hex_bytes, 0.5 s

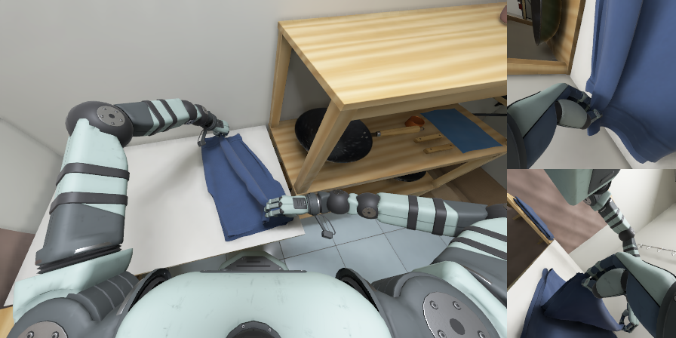R 53 525 166, -68 73 1, -73 -68 -5, 0, tips 14 39 102, 18 50 106, 3 49 105, -11 44 103. L -155 563 541, -33 88 35, -92 -22 -31, 0, tips 15 -37 103, 17 -51 106, 3 -48 105, -11 -42 102. Base. Head 0 57. Camera 627, 0 84 54, 100 0 0

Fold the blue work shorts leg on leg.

7E36D181B7177E87F3FFF80080080080080080080080080080080080085171A876800800800FFF800800800800800800800800800800800800800800800800800
